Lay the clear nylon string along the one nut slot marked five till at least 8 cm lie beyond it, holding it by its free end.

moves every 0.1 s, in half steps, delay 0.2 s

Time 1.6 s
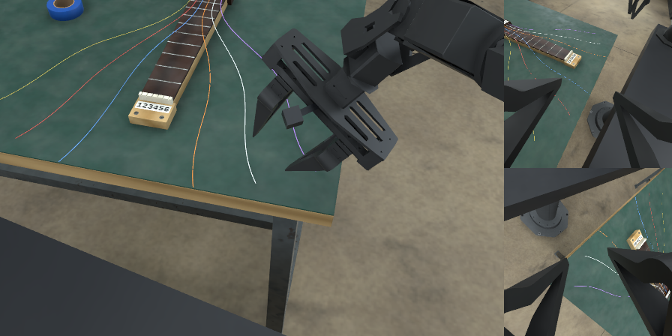C550 R507600343446582516433446551050 L418591366578562508500514401066

R481554561529428454492
R482554553529430457500
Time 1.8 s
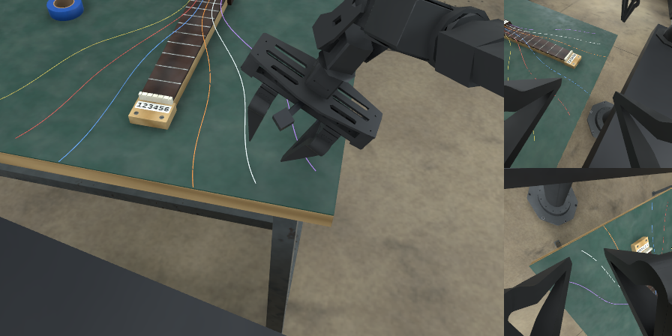C550 R505605348454588512418453533042 L418591366578562508500514401066

R485554546528434459492
R488548537524440464500
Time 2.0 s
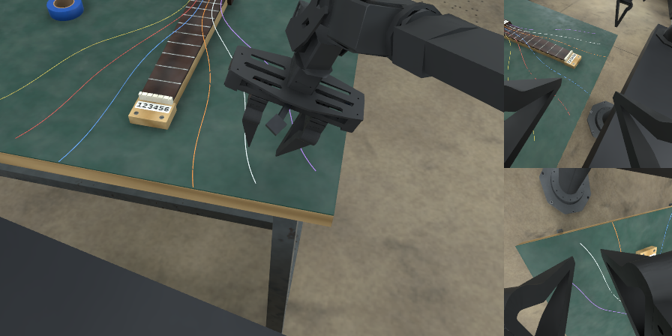C550 R504611352463592510408462512034 L418591366578562508500514401066

R490540528523450470500
R493526522519462478500
